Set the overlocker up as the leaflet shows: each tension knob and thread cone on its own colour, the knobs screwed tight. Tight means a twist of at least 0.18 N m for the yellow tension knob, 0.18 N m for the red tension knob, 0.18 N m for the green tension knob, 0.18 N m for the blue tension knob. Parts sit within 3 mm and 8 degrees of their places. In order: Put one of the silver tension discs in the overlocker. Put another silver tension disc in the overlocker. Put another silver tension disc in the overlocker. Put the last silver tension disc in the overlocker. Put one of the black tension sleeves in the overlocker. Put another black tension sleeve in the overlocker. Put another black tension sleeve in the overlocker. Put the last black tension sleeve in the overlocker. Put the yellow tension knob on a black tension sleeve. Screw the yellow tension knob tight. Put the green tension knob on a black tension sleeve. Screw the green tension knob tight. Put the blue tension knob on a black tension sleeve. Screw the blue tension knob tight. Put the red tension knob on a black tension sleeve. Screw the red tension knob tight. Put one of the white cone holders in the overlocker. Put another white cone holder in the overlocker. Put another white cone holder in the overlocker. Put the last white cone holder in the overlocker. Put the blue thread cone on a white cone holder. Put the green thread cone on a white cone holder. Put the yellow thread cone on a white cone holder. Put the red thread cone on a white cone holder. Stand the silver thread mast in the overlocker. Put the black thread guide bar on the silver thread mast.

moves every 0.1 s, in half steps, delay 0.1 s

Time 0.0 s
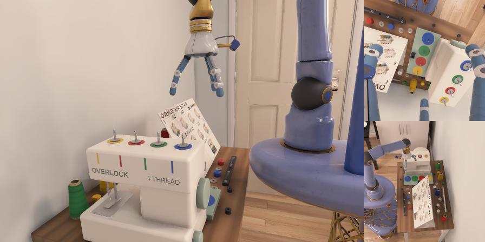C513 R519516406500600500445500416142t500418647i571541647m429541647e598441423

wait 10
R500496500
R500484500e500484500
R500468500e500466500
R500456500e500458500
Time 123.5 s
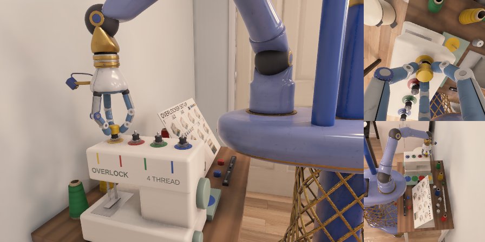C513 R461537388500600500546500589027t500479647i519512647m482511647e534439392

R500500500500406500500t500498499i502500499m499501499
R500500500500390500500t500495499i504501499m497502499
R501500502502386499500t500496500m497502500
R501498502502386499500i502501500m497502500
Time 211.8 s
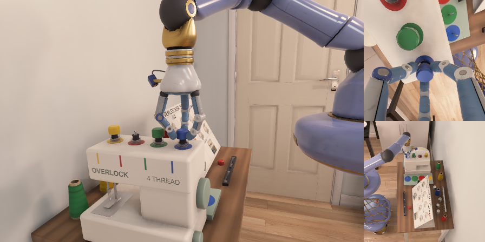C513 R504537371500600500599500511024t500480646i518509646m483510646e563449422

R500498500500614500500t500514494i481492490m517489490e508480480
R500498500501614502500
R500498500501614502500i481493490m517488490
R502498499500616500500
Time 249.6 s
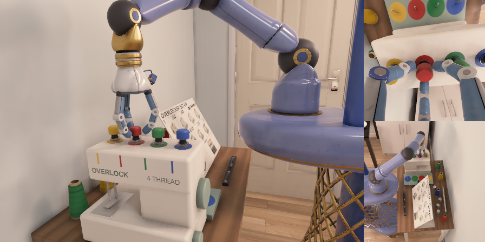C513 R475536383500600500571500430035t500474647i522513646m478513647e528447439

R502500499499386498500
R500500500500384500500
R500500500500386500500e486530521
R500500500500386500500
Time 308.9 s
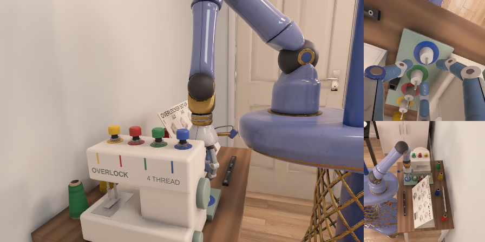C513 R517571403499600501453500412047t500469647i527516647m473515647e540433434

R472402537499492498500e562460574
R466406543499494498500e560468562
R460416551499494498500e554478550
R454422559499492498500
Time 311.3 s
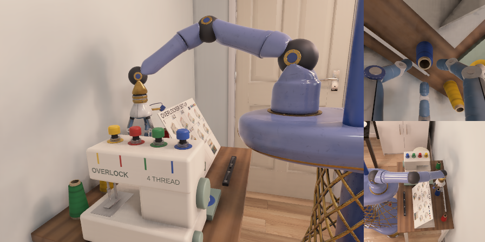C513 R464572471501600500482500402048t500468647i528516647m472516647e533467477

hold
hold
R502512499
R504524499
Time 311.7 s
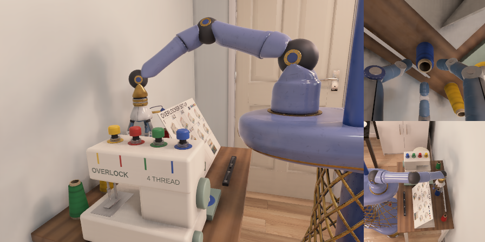C513 R464573471500600500482500402048t500468647i528516647m472516647e533468477

R502532499
R501534497
R499528498
R500520500
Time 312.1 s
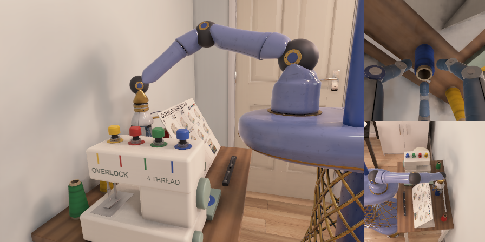C513 R464580470500600500482500402048t500468647i528516647m472516647e531472477

R501510502
hold
R500500500
hold
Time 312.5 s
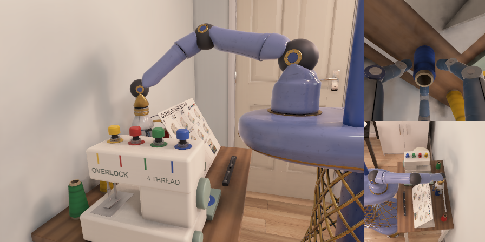C513 R464582471500600500482500402048t500468647i528516647m472516647e531472477

Rt500503500i497498500m503498500
Rt500505500i496497500m505497500
Rt500505500i496497500
Rt500505500i495497500m505497500
Rt500505500i495498500m505497500
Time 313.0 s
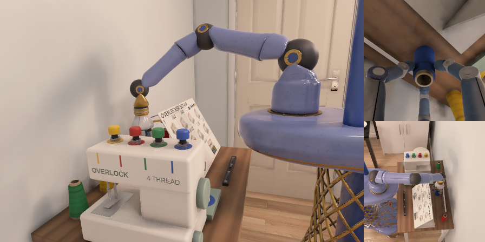C513 R464582471500600500482500402037t500473647i523513647m477513647e531472477

Rt500501500i495498500m502499500
Rt500503499i497498499m504498499
Rt500508497i491495496m510494496
Rt500511496i488493494m514492494
Rm513493494
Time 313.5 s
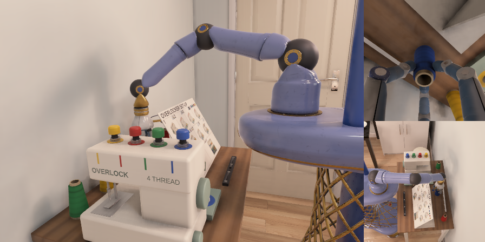C513 R464582471500600500482500402033t500475647i521512647m479512647e531472477

hold
hold
R500492500
R499484498
R489472485
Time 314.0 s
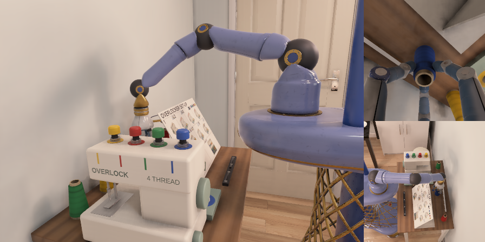C513 R464581471500600500482500402032t500475647i521512647m479512647e531471477

R474462471
R461454452
R455448439t500510496i488493494
R460444429t500512495i486492493m514492493
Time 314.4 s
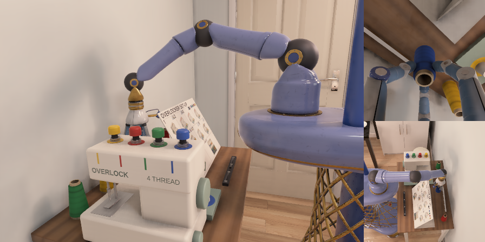C513 R458572463500600500482500402032t500475647i521512647m479512647e528469470

R470442421t500513495i485491492m516491492
R490442419i484490492m517491492e495470466
R511444418
R535448421
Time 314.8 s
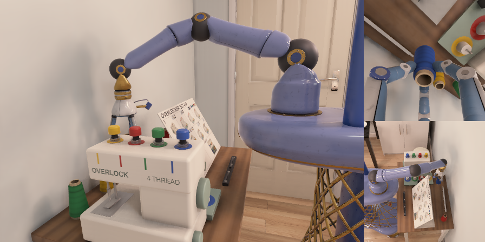C513 R453560446500600501482501402032t500476647i521512646m479511647e526462462

R552454426
R567460434
R574466438
R580472442
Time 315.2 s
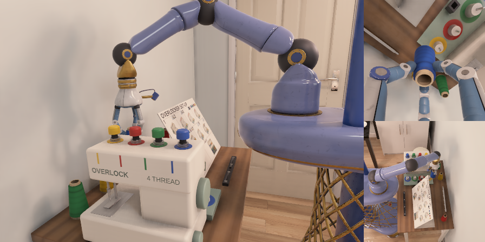C513 R465550430499600501482501402032t500476647i521512646m479512647e533448457

R586476447e541448489
R589482450
R591486449
R591492451
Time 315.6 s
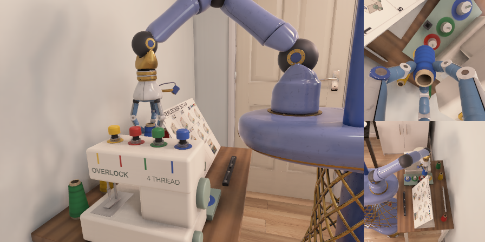C513 R484546418499600501482501402032t500476647i521512646m479512647e543436453

R592496453
R593504455
R591514458
R584530460
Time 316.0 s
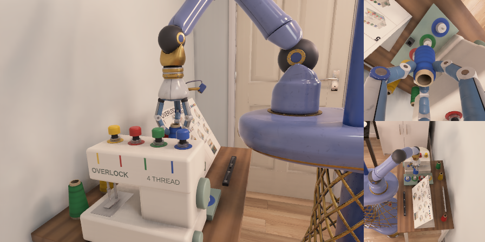C513 R504546408499600501482501402032t500476647i521512646m479512647e550427446

R571544466
R548550478e477512480
R525546488e468518487
R509528495
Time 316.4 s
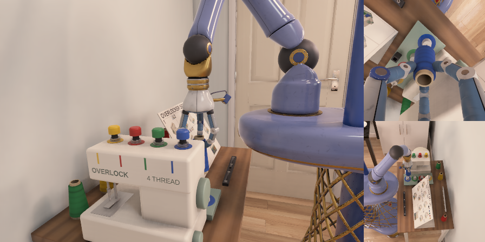C513 R517555401500600501482501402032t500476647i521512646m479512647e547429441

hold
hold
hold
hold
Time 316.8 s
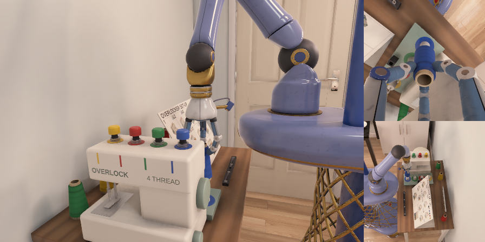C513 R518558401500600500482500402032t500476647i521512646m479512647e546429440

hold
R502508499
R502518499502500499500
R501524497
R499526498503500501500
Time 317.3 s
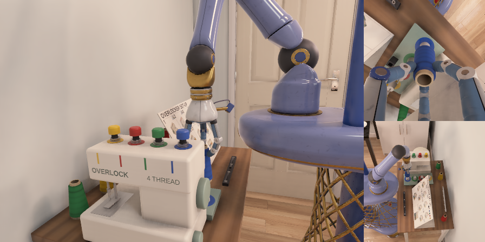C513 R518560401501600501482501402032t500476647i521512646m479512647e544430439

R500528500
R500532500
R500532500
R500530500
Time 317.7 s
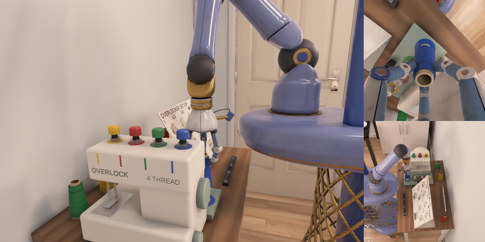C513 R518567401500600502482502402032t500476647i521512646m479512647e539434436

R500526500
R502524499
R500520500
R500516500
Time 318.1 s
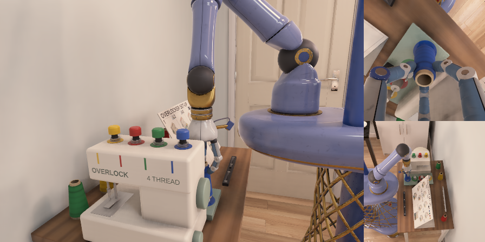C513 R518574400500600502482502402032t500476647i521512646m479512647e534438432

R500512500
R502508499
R500504500
Rt500513494m517492491
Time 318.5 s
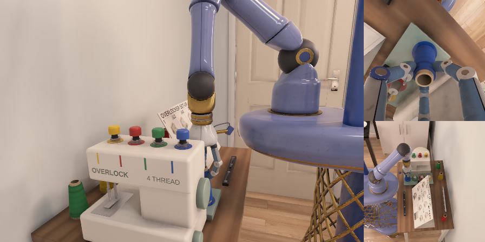C513 R518576401500600502482502402032t500476647i521512646m479511647e533439431

hold
hold
Rt500507498i492495497m509496497
Rt500500501i499500500m500500501
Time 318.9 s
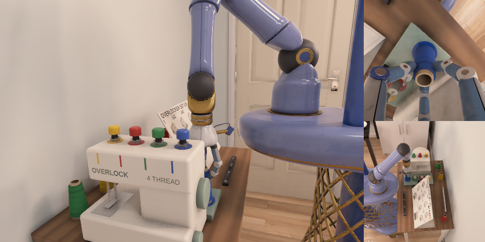C513 R518576400500600502482502402032t500476646i521511646m480512646e533440431

R500498500t500499500i501500500m499500500
R500496500t500499500i501501500m499501500
R501492502t500498499i501501499m499501499
R501484502t500498500i502501500m498501500
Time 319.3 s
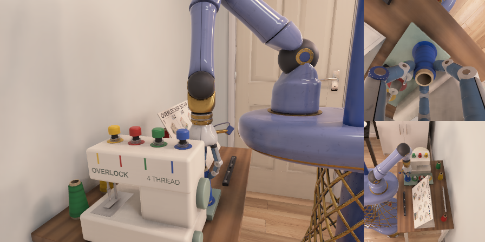C513 R518575401500600502482502402037t500473647i523513647m478513647e534439431

R500466500t500495500i505503500m495503500
R497446499m495503500
R492426502
R487412504
